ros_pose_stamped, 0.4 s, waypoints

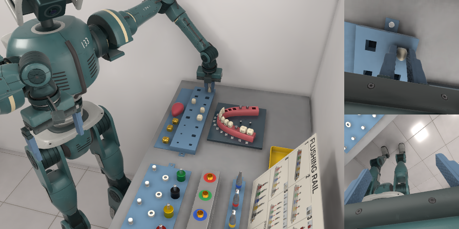R 358 -213 370, 0 0 -100, 0 -100 0, 110. L 214 621 41, -9 19 -98, 90 43 1, 18. Base. Camera 982 -467 923, -54 58 -62, 74 67 -3
right_pose: {position: {x: 0.3582, y: -0.2126, z: 0.3704}, orientation: {x: -1.000, y: 0.000, z: 0.000, w: 0.000}}
right_gripper: {position: 0.1100}
left_pose: {position: {x: 0.2145, y: 0.6213, z: 0.0412}, orientation: {x: -0.531, y: -0.841, z: -0.059, w: 0.088}}
left_gripper: {position: 0.0183}
base: {forward: 0.0000, left: 0.0000, turn_left: 0.000}

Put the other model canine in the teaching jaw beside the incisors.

left_pose: {position: {x: 0.2145, y: 0.6213, z: 0.0492}, orientation: {x: -0.531, y: -0.841, z: -0.059, w: 0.088}}
left_gripper: {position: 0.0003}
